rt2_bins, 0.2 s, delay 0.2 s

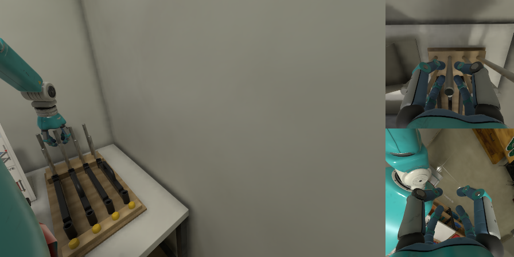R -82 -306 709, -1 -19 -98, -100 0 1, 40, tips 0 -27 123, 27 0 123, 0 27 123, -27 0 123. L 155 850 150, 0 18 -98, 72 69 12, 28, tips 0 21 123, 20 0 123, 0 -21 123, -20 0 123. Base. Head 43 23. Camera 143 63 437, 67 63 -39, 68 -73 0

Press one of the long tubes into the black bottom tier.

0 128 128 128 128 128 128 173 128 128 128 128 128 128 128 128 128 128 128 128 128 128 122 128 128 128 198 128 128 128 128 128 128 128 128 128 128 128 128 128 128 128 128 128
